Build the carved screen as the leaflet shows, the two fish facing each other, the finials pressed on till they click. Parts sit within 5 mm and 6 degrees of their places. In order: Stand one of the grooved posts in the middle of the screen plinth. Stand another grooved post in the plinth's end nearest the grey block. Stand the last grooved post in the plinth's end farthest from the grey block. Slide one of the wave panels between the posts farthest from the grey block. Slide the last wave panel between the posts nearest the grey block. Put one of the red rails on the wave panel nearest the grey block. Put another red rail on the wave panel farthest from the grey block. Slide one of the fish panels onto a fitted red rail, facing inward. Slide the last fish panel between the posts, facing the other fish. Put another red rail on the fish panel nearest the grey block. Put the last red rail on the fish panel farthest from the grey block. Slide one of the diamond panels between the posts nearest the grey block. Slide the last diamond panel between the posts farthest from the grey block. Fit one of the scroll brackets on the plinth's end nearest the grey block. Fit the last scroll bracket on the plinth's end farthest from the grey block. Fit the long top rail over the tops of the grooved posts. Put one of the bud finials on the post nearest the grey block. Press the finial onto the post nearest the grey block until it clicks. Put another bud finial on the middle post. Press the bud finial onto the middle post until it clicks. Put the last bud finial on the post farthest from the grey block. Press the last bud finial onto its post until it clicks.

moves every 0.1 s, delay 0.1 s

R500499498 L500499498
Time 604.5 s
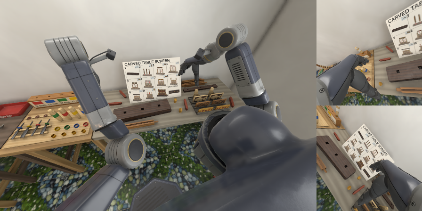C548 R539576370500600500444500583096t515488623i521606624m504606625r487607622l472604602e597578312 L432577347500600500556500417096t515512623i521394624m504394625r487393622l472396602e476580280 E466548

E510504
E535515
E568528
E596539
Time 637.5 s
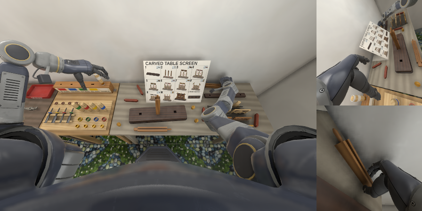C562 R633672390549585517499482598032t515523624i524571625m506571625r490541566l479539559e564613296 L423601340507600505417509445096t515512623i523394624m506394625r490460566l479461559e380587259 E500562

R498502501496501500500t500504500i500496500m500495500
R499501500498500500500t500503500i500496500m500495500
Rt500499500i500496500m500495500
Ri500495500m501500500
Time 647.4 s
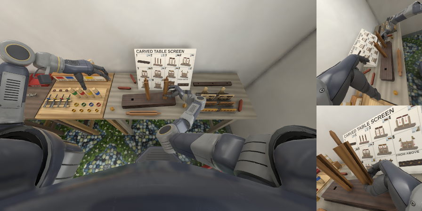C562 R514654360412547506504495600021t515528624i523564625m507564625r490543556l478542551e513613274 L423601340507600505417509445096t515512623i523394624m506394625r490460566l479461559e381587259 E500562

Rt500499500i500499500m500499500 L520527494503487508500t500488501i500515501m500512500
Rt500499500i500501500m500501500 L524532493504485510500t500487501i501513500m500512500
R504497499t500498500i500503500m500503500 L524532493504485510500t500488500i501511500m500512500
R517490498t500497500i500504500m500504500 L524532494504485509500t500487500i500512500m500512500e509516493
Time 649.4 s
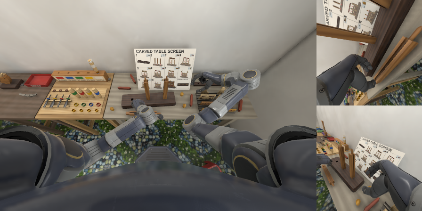C562 R556621349449586493454479586038t515520624i524573625m507574626r490540566l478539559e546619287 L463661330443582500500500400032t515477624i523430625m506429625r490460567l478461560e427626260 E500562

R516480491506489489500e551501490
R518480490507489488500e551497491
R520479489508489487500e550492492
R520478489507488487500e549487493
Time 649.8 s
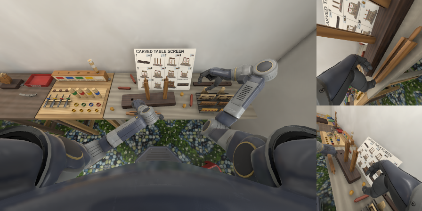C562 R565612345468595496435482574038t515520624i524573625m507574626r490541566l478539559e573619282 L463662330442582500500500400032t515477624i523430625m506429625r490460567l478461560e427626260 E500562

R520478489507488487500e547483493
R520479489507489487500e542482493
R516483490506491489500e532484494
R511488493504493493500e522488496
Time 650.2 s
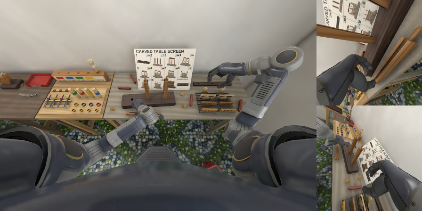C562 R575603341488599503421489560038t515520624i524573625m507574626r490540566l478539559e591612279 L463662330442582500500500400032t515477624i523430625m506429625r490460567l478461560e427626260 E500562

R505494496502497496500e511493498
hold
R499499499500500500500
hold
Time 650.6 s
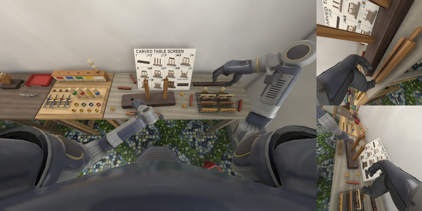C562 R577601339493600505418492556038t515520624i524573625m507574626r490541566l478539559e594611278 L463662330442582500500500400032t515477624i523430625m506429625r490460567l478461560e427626260 E500562

L499501499
L499510499
L498520499501500500500
L498522499
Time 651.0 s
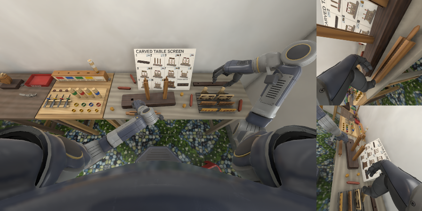C562 R577601339493600505418492556038t515520624i524573625m507574626r490541566l478539559e593611278 L462665330442582500500500400032t515477624i523430625m506429625r490460567l478461560e426626260 E500562

L499519500t500497500i500503500m500503500
L499514500t500496500m500504500
L499510499t500496500i500504500m500504500
Lt500497500i500504500m500504500
